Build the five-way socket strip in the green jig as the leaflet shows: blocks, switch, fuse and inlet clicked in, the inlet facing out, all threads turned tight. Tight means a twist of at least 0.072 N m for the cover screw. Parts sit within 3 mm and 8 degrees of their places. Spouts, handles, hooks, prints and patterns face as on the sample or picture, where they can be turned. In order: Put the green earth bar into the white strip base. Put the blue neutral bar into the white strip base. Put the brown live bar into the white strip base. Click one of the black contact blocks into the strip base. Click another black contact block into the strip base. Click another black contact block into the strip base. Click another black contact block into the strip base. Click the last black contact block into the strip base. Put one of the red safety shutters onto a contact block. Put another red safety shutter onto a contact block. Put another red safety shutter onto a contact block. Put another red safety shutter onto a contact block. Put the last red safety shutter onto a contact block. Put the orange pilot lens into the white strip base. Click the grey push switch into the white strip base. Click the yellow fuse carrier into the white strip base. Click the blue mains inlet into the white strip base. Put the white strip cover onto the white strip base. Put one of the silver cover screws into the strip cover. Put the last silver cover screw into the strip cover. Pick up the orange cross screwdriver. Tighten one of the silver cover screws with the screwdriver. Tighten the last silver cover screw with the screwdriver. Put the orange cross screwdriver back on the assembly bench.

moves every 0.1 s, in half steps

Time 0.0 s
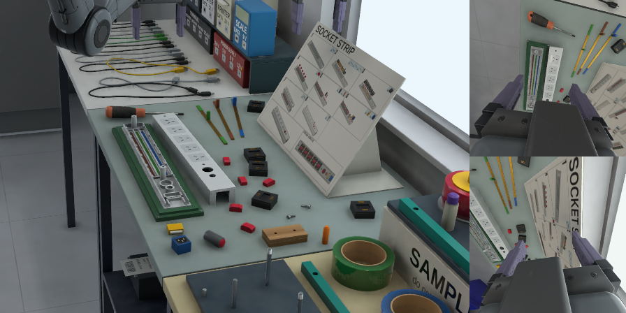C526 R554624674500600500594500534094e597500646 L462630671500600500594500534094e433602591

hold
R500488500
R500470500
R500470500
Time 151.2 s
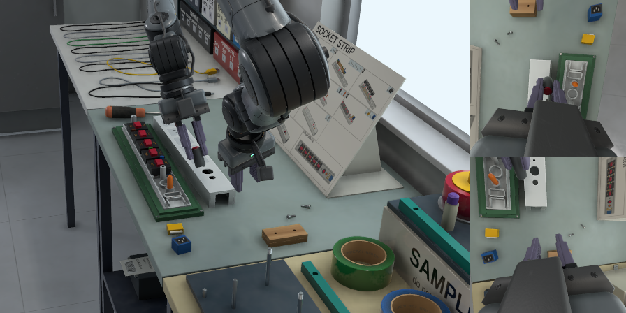C526 R514669567505591542584474548033e519574466 L489672599529591472406522473020e457592700

R496508442457500506500 L453520502528490534500e431558438
R497506446461500505500e532508527 L454520503528492531500e397570415
R497504449461500505500 L456520504528492529500e382568391
R499504448464500505500 L457522506525490526500e388552380
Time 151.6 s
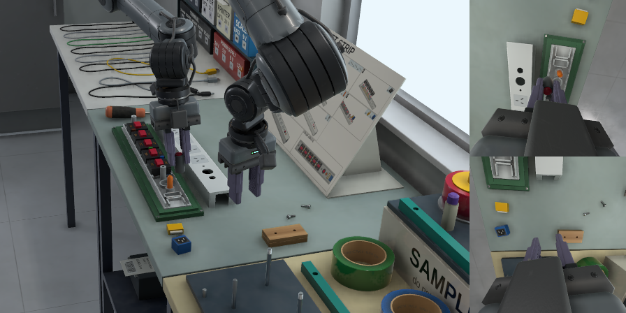C526 R513670555502599514584491553033e525576471 L479676599508599492405505469020e438605682

R500502449469500504500 L461528505519492521500e437528420
R500502452476500503500 L469534501511496512500e488510468
R503502473487500501500 L486522502507498505500e506504495
R501502489
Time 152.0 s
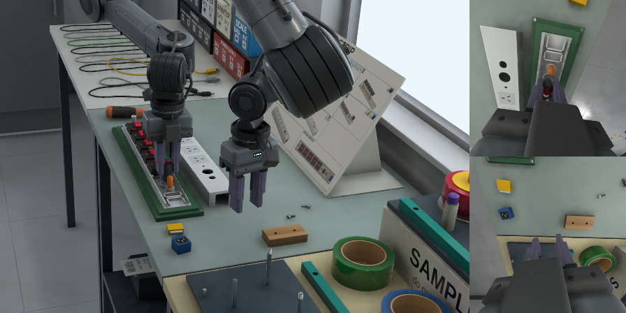C526 R514670547500600501584499554033e527578475 L474681600500600500406500467020e431609672

hold
hold
hold
hold
hold
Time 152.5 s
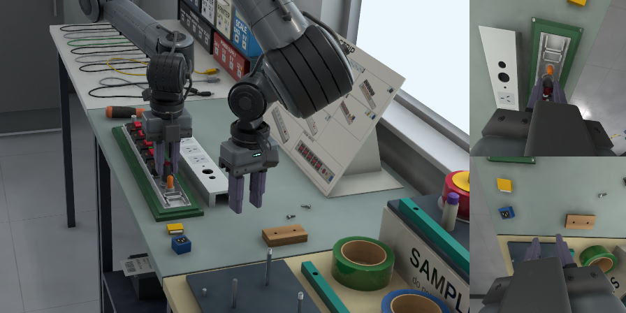C526 R514670547500600500584500554033e527578475 L473681599500600500406500467020e431609671

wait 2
L500502500
L499508499
L499510499
L500510500
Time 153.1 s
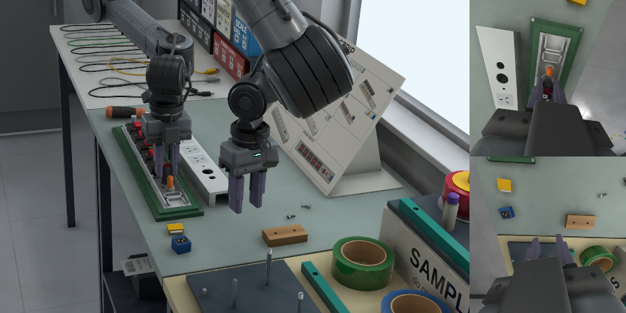C526 R514670547500600500584500554033e527578475 L473683599500600500406500467020e432609672

L500510500
L501508501
L500508500
L499510499
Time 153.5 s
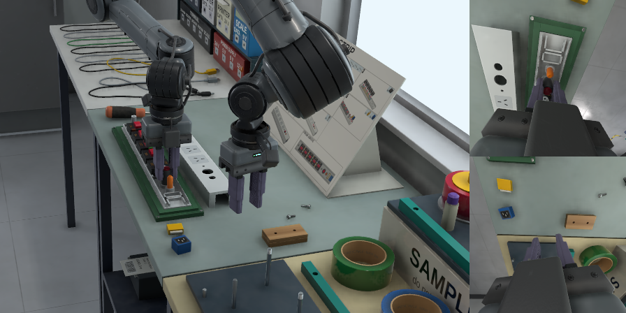C526 R514670547500600500584500554033e527578475 L473684599500600500406500467020e435609673

L500510500
L500514500
L500516500
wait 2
L499518499
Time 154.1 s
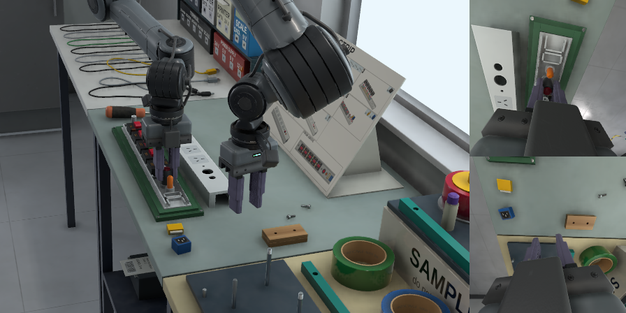C526 R514671547500600500584500554033e527578475 L473685599501600500406500467020e435609673

L499522499
hold
hold
L499522499
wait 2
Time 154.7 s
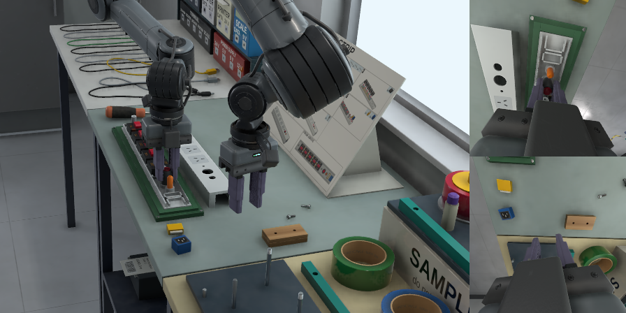C526 R514671547500600500584500554033e527578475 L473685599500600500406500467020e435609673

L499512499
L499504499500498500513
L499502499
L499500499500500500500
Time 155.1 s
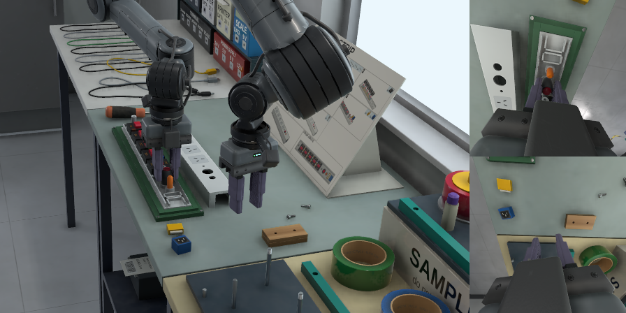C526 R514670547500600500584500554033e527578475 L473685599500600500406500466031e434609674

hold
hold
hold
R521502508 L500470497
R542502517 L502440490500500500517
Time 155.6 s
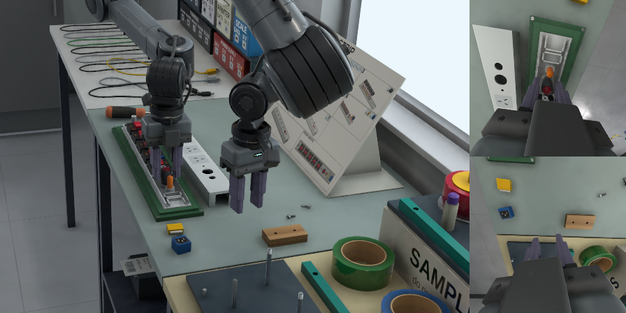C526 R515670548500600500584500554033e528578476 L473682599500600499406500466033e432609672

R544500517 L505442461500502500500
R536500511 L514462426501504501500
R521500503 L520488399501508501500
L519512392501508499500
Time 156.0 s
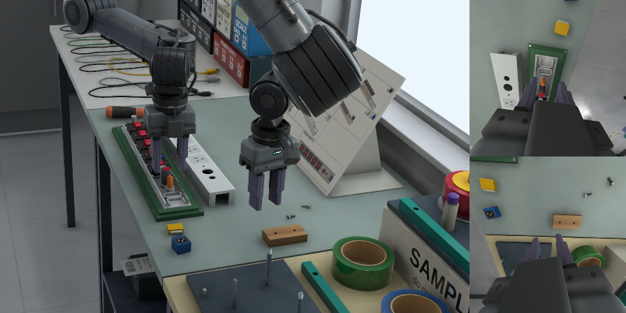C526 R523670550500600500584500554033e531579479 L476674584499600500405499470049e428613654

L517524402501508499500
R500500503 L516528413500506500500
L511530440
L504528472
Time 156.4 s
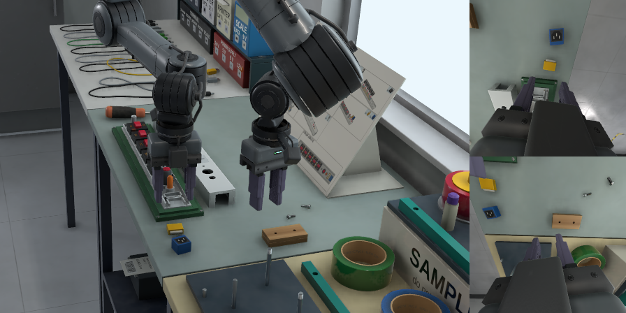C526 R523670550500600500584500554033e531579479 L480680566500600501404500474050e445614643

L500518492
hold
L499500499499502501500
L499500501
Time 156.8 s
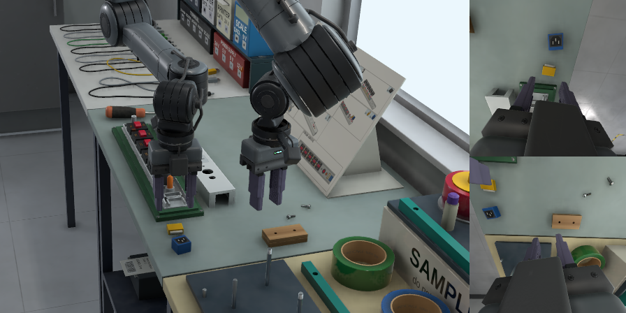C526 R523670551500600500584500554033e531579479 L480682565500600500403500474050e447614643

hold
hold
hold
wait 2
L500518500
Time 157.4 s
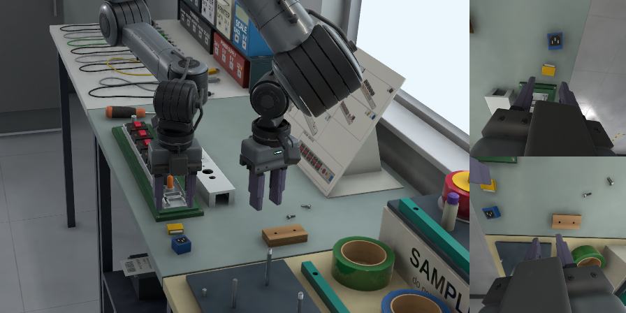C526 R523670551500600500584500554033e531579479 L480682565499600500403499474050e447614643

L500538500501498499500
L501546501
L500546500
L500534500
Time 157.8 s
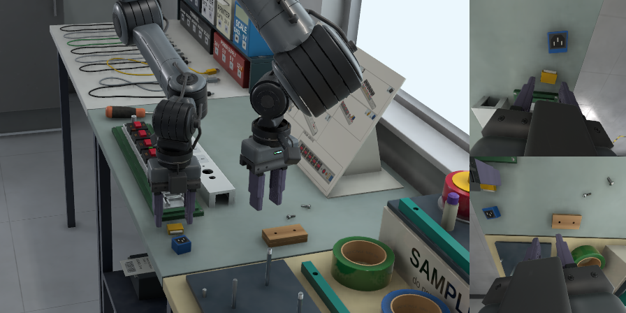C526 R523670551500600500584500554033e531579479 L480692565500600501404500473050e454613644

L500520500
L500508500
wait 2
L500500500500500500460
L500500500500500500460
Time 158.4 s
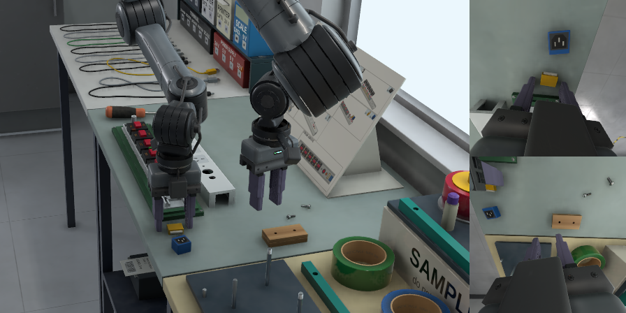C526 R523670551500600500584500554033e531579479 L480694565500600501404500473050e455613644

L500500500500500500460
hold
L500500500500500500460
L500500500500500500467
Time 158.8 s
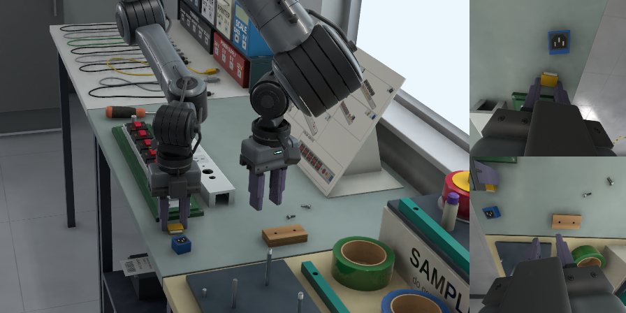C526 R523670551500600500584500554033e531579479 L480694565500600501404500473028e455613644

hold
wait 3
L511472509495500497500
R498500504503500500517 L526444520491502492500e495500542
R492494524516500499500 L549446537480504478500e531486593
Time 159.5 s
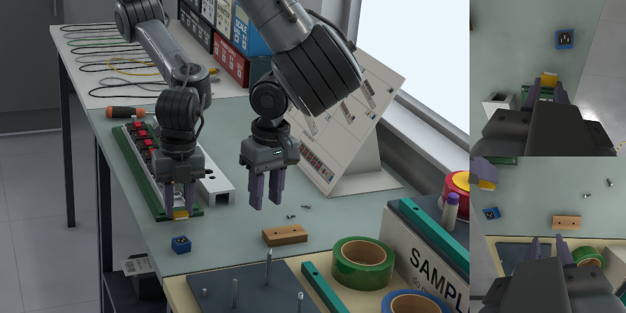C526 R522670552500600503584498554033e531579478 L484686568505600495403504474028e454613649

R488488540531500496500 L567460545468508464500e569462644
R484484554544500496500 L569466551463510458500e592436654
R484482557553500493500e436470434 L569466551460508458500e599418632
R487478557560500492500e426476440 L571468549460508458500e563424607
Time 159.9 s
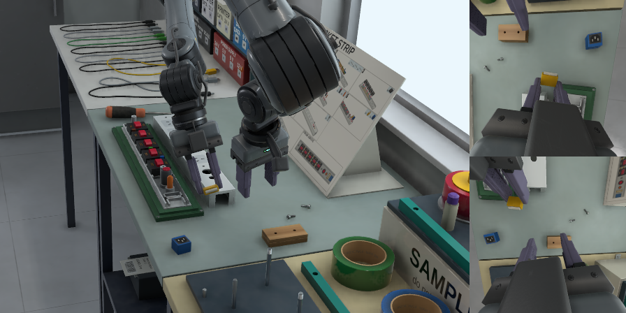C526 R519668562502595531584481551050e522573467 L497679577531591471406525476028e472601679

R485474564569500490500 L576466555460508452500e509446588
R484472573574500487500 L579462561460508450500
R485482583562500488500 L566464553470504460500
R488498591542502493500 L549474540484502476500
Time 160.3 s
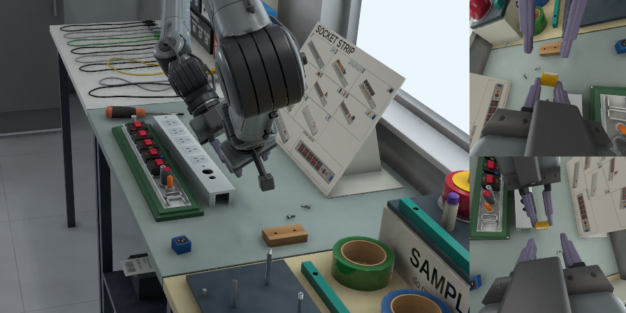C526 R515663580508567574582453533050e511574463 L514671590556564447417548471028e471591695

R494516578524502497500 L526490523494500490500
R501526552510500499460 L509498508497500497500
R504518526500500500460
R502506509500500500460
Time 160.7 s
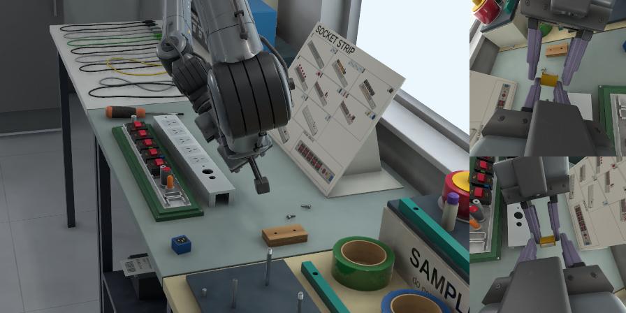C526 R515667590509561579581450530050e509585470 L516670592558561446419550470028e470590697

R500502500500500500500
hold
R499500501500500500461
hold
R500498500
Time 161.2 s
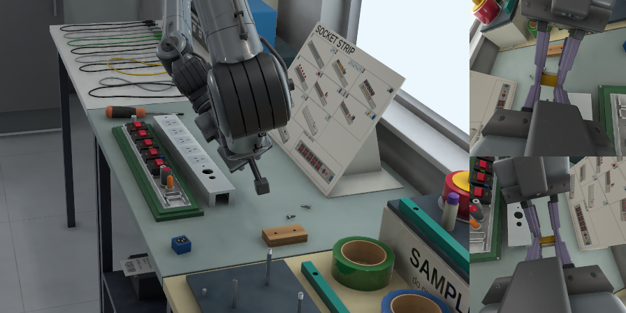C526 R515667590509561579581450530028e509585470 L516670592558561446419550470028e470590697

hold
hold
hold
L500502500500500500512
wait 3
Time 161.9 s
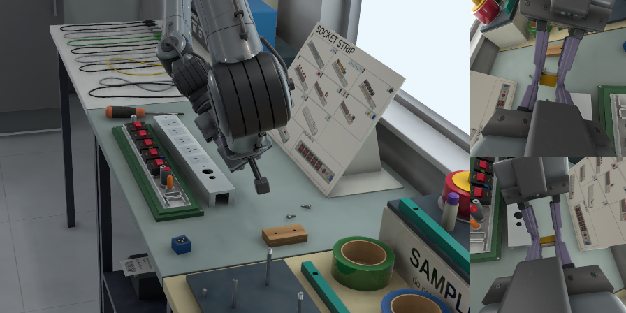C526 R515667590509561579581450530028e509585470 L516670592558561446419550470040e470590697

L500500500
hold
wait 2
R477494486496500501500 L479488524503500503500
R450494474490502504500 L455478551507500507500
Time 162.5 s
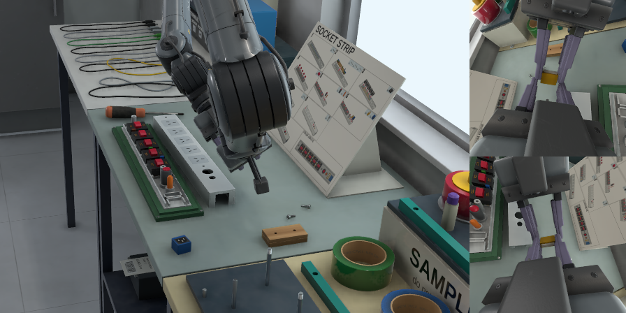C526 R513666589509562578582451530028e508584469 L515669594557562446418550471040e469589699

R424514484467506511500 L436490573524500524500e463458557
R414536499441510518500 L433506581540500542500
R425536506438512518500 L443508577541500544500
R439530504445512514500 L454508565539500538500
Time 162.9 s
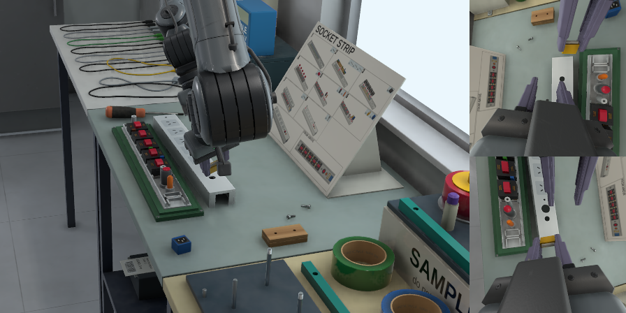C526 R497671587506586551588471538028e503591474 L500668611538585463408533480040e465579709

R443528500450510513500 L453508555535502536500e541480498
R445526501451510511500 L454508554533502535500e565484483
R447526504451512508500 L458506561535500533500e573492467
R449528503456512507500 L460504560534500532500e562504461
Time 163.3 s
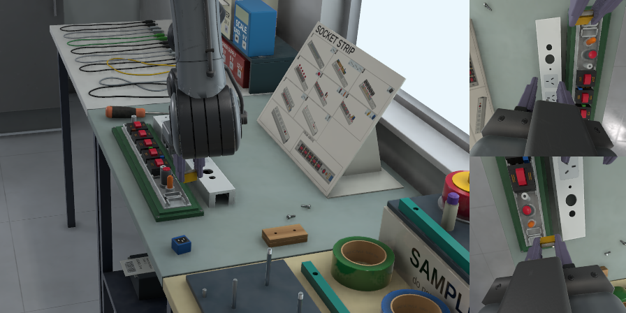C526 R484677587501599516593493537028e493604490 L490670622514598486402512487040e476576707

R456532502470508505500 L463504554527500524500e537506472
R469532501483502502500 L469504544519498518500
R486522502493500501500 L482502524
L494500508
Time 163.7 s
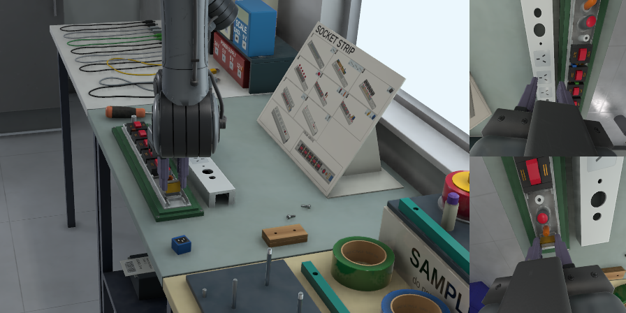C526 R477684587500600500594500535028e487609499 L483670632501600499401501487040e480576704

hold
hold
hold
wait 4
R500502500
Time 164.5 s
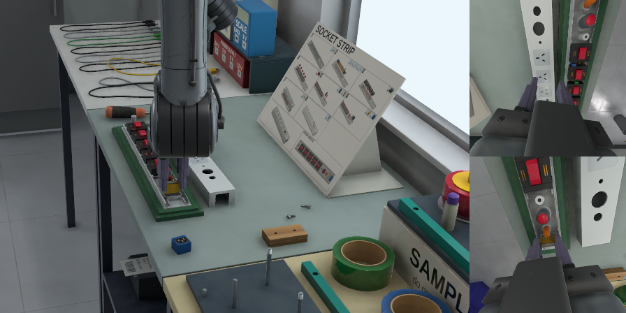C526 R477684587499600500594501534028e487609499 L483670632500600500401500487040e480576704

R501506501500502500500
R501508501
R501510501
R500510500
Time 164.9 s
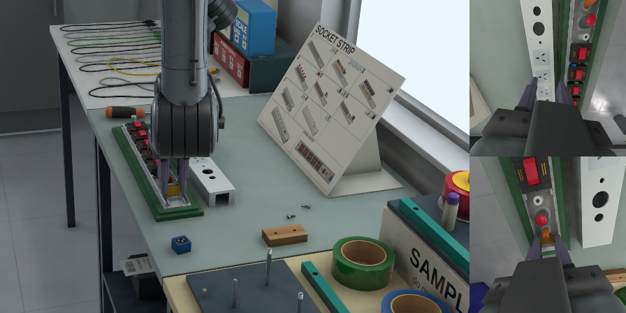C526 R477685587499600500594501534028e487609500 L483670632500600500401500487040e480576704

R500510500
R500514500
R500518500
R500520500
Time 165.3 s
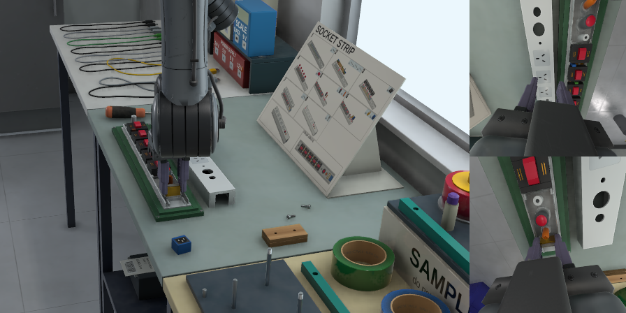C526 R477686587499600500594501534028e487609500 L483670631500600500401500487040e480576704

R500524500
R500526500
L500500503
hold
hold
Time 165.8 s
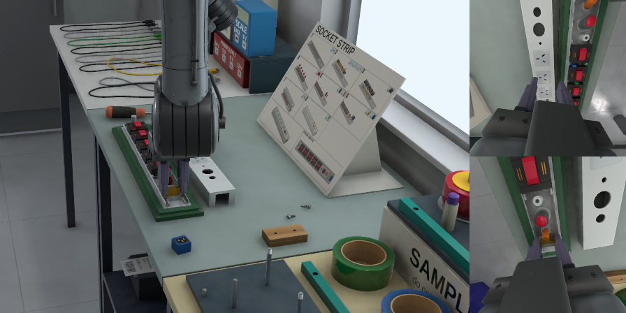C526 R477686587499600500594501534028e487609500 L483671631500600500401500487040e480576704

hold
R500526500
R500528500
hold
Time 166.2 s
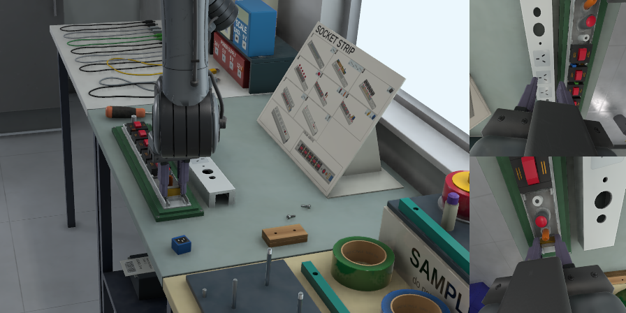C526 R477687587499600500594501534028e488609501 L483671631500600499401500487040e480576704

hold
R500512500
R500502500500500500512
R500500500
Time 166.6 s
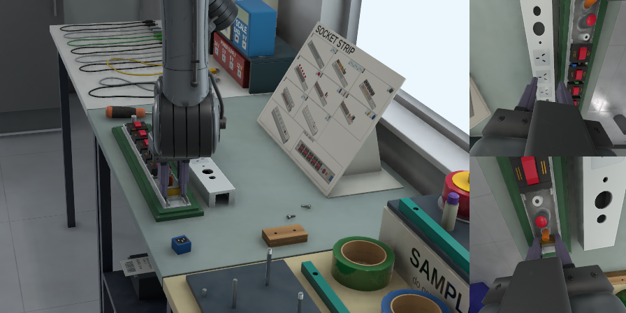C526 R477687587499600500594501534028e488609500 L483671632500600500401500487040e480576704

hold
hold
hold
hold
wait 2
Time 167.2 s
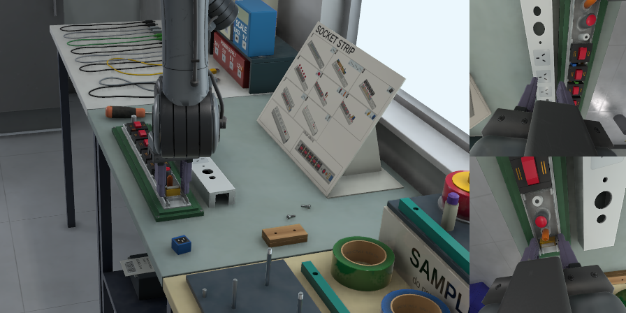C526 R477687587499600500594501534040e488609500 L483670632500600500401500487040e480576704

R501476489500510500507
R503456476500522500500
R505466469499544499500
R505484469499564499500
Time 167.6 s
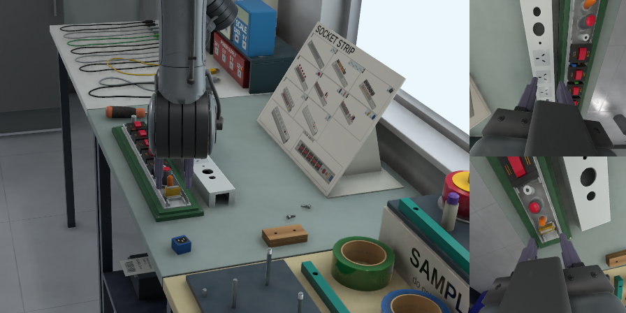C526 R478680582500600500600500509047e487607495 L483670632500600499401500487040e480576704

R504492472500572500500
R503496470500574500500
R502498469500574500500
R503498470500574500500
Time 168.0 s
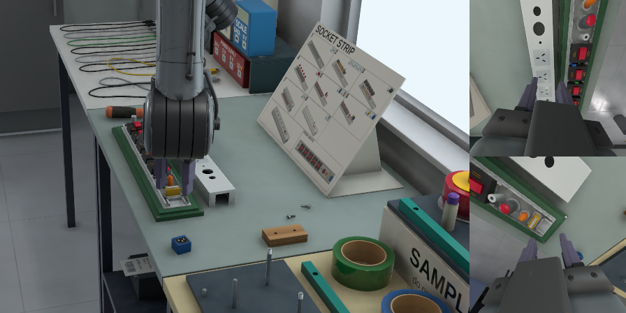C526 R479679577500600500592500460047e486604488 L483670632500600500401500487040e480576704

R503498473500574500500
R503500473500574500500
R503500470499572499500
R503500470499572499500
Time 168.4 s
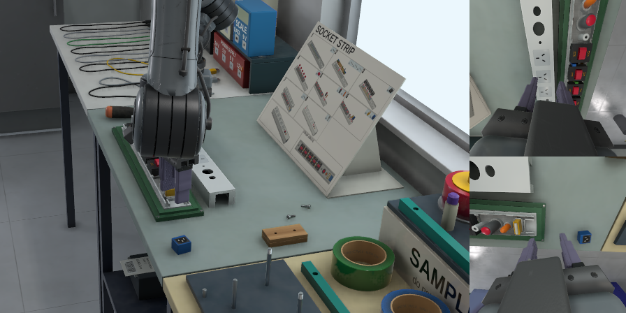C526 R480679569500600500550500413047e483601484 L483670632500600500401500487040e480576704

R504500472500574500500
R503500470500574500500
R503500470500572500500
R506500473500572500500
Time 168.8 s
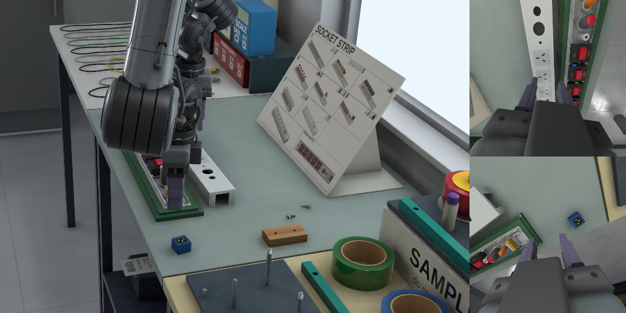C526 R481679563499600500494500400047e473598480 L483670632500600500401500487040e480576704

R503500473500572500500
R502500472499572499500e441482497
R503502470499574499500e435480502
R506502471500574500500e420474509
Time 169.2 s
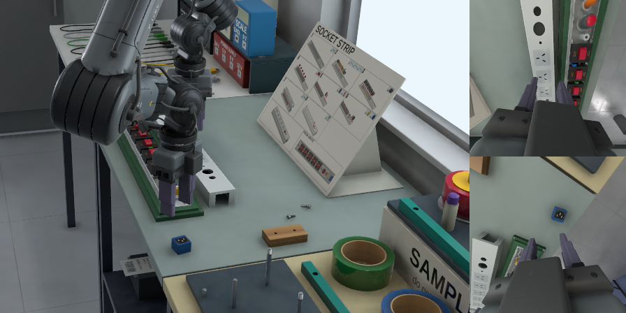C526 R482679557500600500441500419047e458594480 L483671632500600500401500487040e480576704

R503502470500570500500e413470516
R505504469499562499500
R505514469499542499500
R504520475500520500500
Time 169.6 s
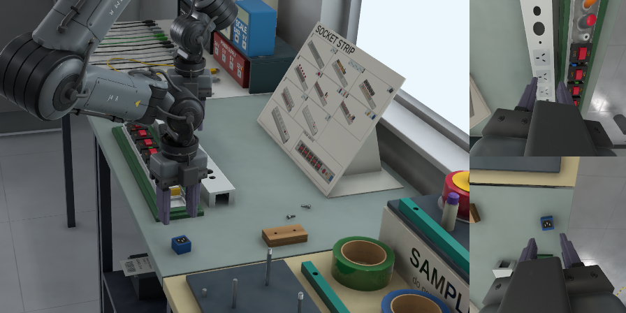C526 R482681550500600500414500448047e440587484 L483670632500600500401500487040e480576704

R501514486500508500500
hold
hold
hold
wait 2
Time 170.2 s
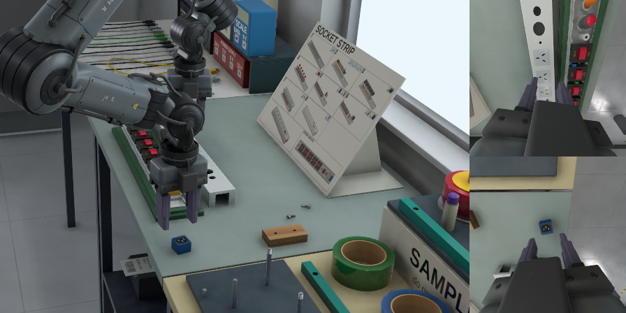C526 R482682549500600500413500450047e437586486 L483670632500600500401500487040e480576704

R500518500
R500538500
R500544500
R501542499
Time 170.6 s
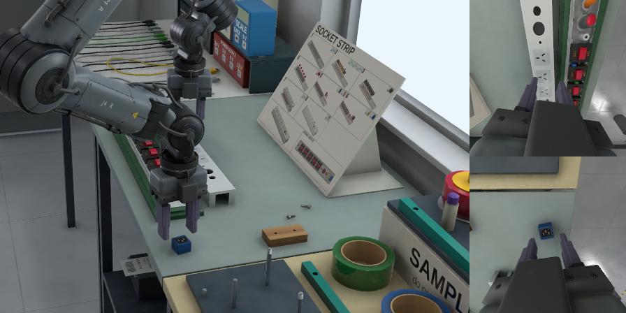C526 R483688549500600500413500450047e435587490 L483670632500600500401500487040e480576704

R500532500
R500520500
R500510500
hold
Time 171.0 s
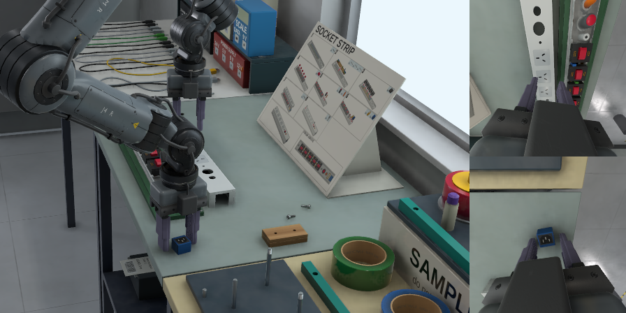C526 R483693549500600500413500450047e435589493 L483670632500600500401500487040e480576704

hold
R500500500501500499460
R500500500501500499460e505500493
R500500500500500500460e507502493
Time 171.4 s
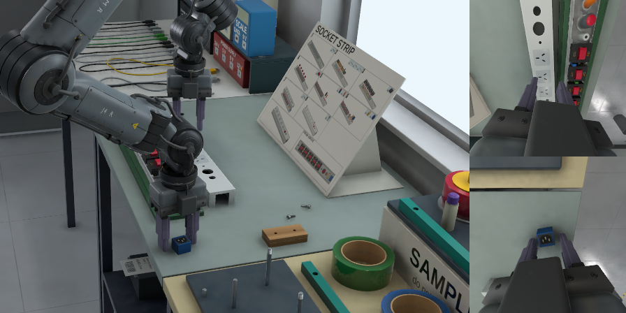C526 R483693549500600500413500450044e435588492 L483671632500600500401500487040e480576704

Re503500497
R500500500500500500463
hold
hold
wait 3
